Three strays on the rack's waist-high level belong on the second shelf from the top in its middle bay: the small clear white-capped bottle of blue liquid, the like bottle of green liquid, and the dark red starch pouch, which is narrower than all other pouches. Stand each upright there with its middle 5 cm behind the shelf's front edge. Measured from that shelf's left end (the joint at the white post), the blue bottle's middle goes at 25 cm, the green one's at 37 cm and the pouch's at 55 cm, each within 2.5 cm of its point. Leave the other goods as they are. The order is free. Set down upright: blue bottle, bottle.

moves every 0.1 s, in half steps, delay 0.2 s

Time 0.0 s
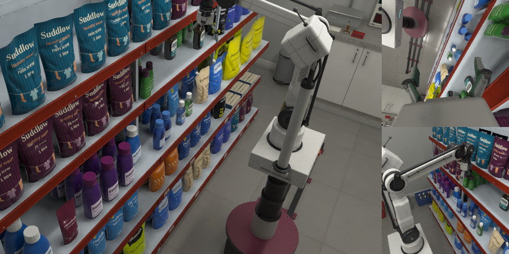C539 R529716691499600499400499495126e647671644

hold
B500502501
B500509505
B500518510
B500527516
B500535521
B501543525
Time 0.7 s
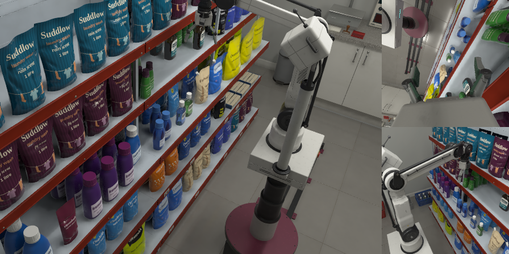C539 R526716685499600499400499493126e645671641

B502550529
B504556533
B505561536
B507566538
B510569540
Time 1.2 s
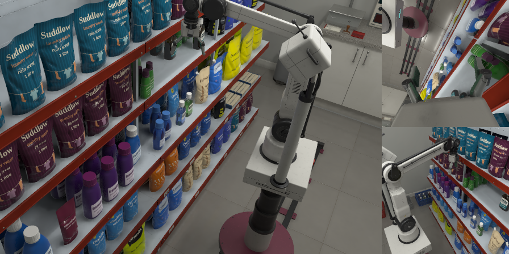C539 R509716649499600499401499483126e634671619

B512571541
B513571542
B515569541
B518567540
B519564538
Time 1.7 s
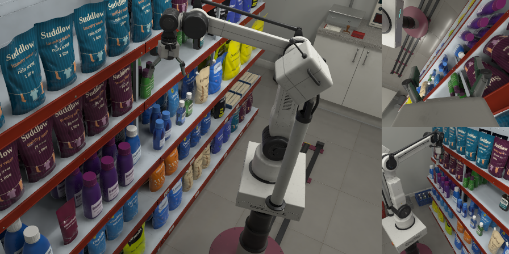C539 R488716595499600499405499468126e616671585

B519559536
B519553534
B518547530
B517541526
B515533521
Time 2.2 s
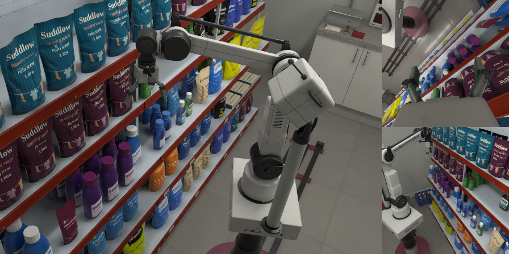C539 R471716548500600499410499456126e599671554

B512525517
B508517511
B504510506
hold
hold
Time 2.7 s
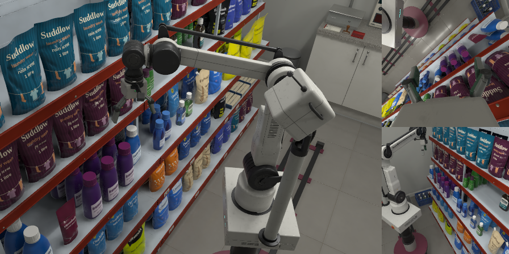C539 R464716525500600499413499450126e591671538

hold
hold
hold
hold
R493520493499498504486
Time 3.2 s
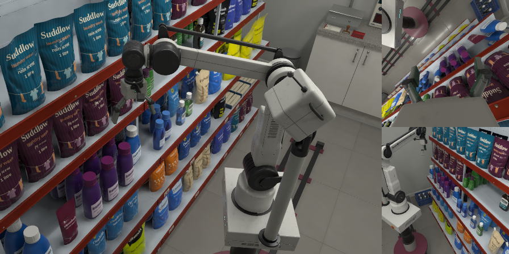C539 R464716525500600499413499450126e590671537

R486542485500494510500
R474574475501490516500
R467598468502486523500
R460614461503484527500
R458622458505482527500
R458624458509482528500
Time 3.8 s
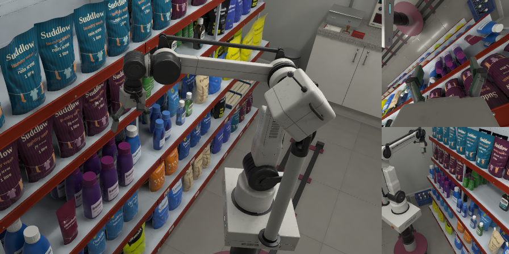C539 R461726522492600499416493446112e592671537

R457624458511484528500
R457626458513484529500
R459624456515484529500
R458624458520484528500
R458624458522484526500
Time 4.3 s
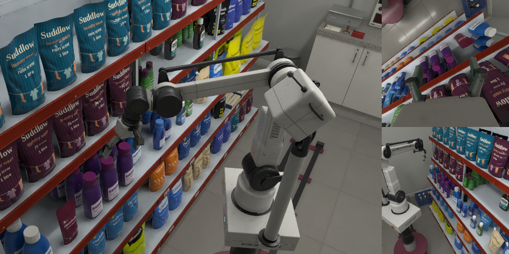C539 R452751513473596503426481436112e592671537

R458624458524486524500
R458626458525486523500
R458624458527488521500
R458624460529488519500
R456624462530490515500
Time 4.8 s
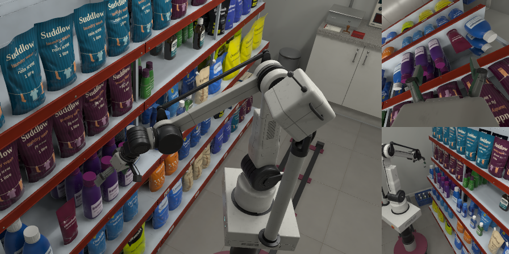C539 R444774506456589512436479426112e580672533

R453622466530492513500
R451620469529492511500
R446620472527494511500
R441618480523494508500
R436616485519496505500
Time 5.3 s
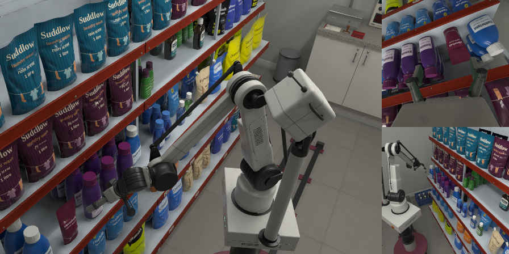C539 R434802497443578527445489417112e556679520

R431612490516498503500
R428606496514498502500
R423602501
R424594505506500501500
R434578509
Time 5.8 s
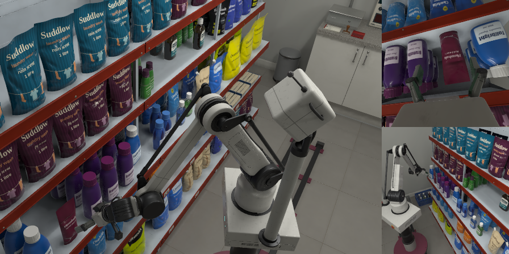C539 R420826494439571536447498415112e531695507

R450558508
R469534505
hold
hold
hold
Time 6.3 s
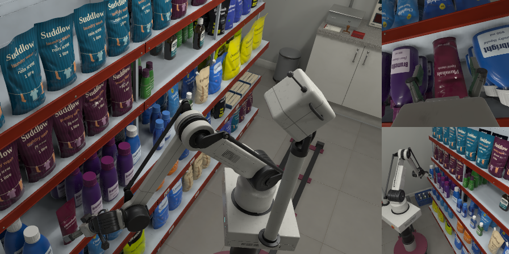C539 R408841495439569538447500415112e517709503

hold
hold
R486506510500498500500
R472512520
R459518527500496500500
R452520530
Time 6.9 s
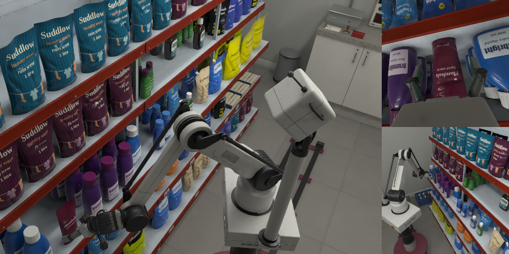C539 R407842495439569538448500415112e516710503

R454520531500496500500
R457518527
R471512517
hold
R495502503
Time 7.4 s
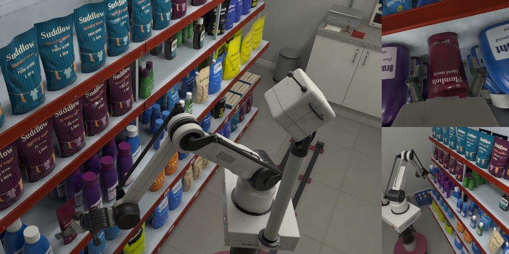C539 R397846502438569536450500414112e511715506

hold
hold
hold
R502500500500500500460
R500500500500500500460
R500500500500500500460
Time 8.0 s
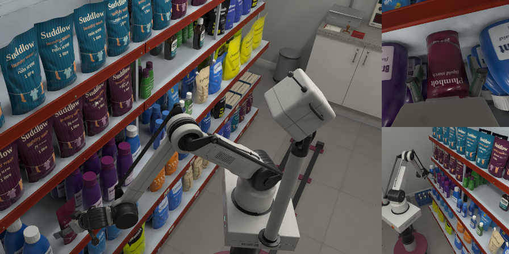C539 R396846502438569536450500413112e510716507

R500500500500500500460
R500500500500500500460
R500500500500500500490
R500500500500500500490
R500500500500500500490
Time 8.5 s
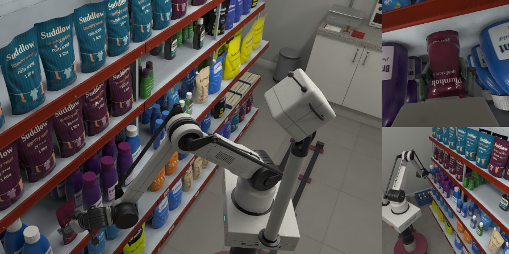C539 R396846502438569536450500413061e510716507

R500500500500500500490
R500502500500500500490
R500502500500500500490
R500500500500500500490
R500500500500500500490
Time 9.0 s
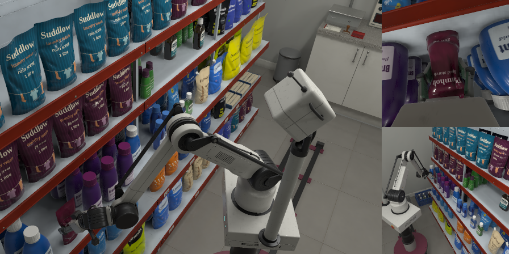C539 R396846502438569536450500413058e510716507

R498500500500500500490
R500500500500500500490
hold
R502498500500500500490
R507482497
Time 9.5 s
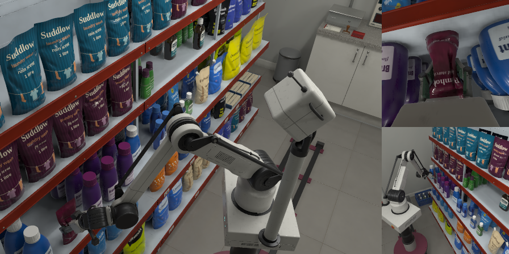C539 R396846502438569536450500413044e510716507

R516464491500500500505
R541448477
R565440463
R583442452
R588448448
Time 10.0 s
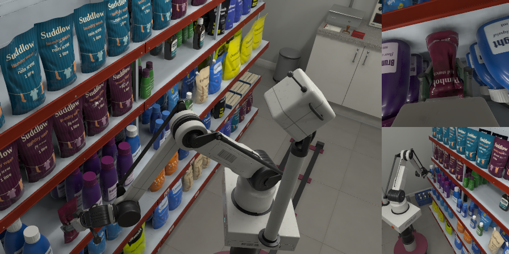C539 R400841500438570536450500413046e513712507

R577460454500500500497
R561470466
R536482480
hold
hold
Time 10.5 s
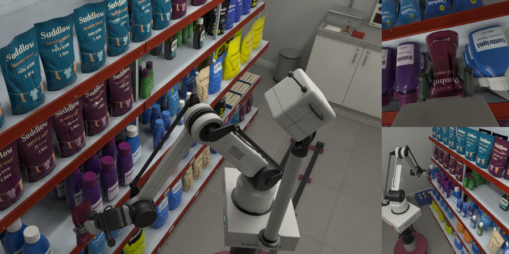C539 R415832491438569536450500413045e525702504

hold
hold
hold
R511494518
R523488541
R540480572
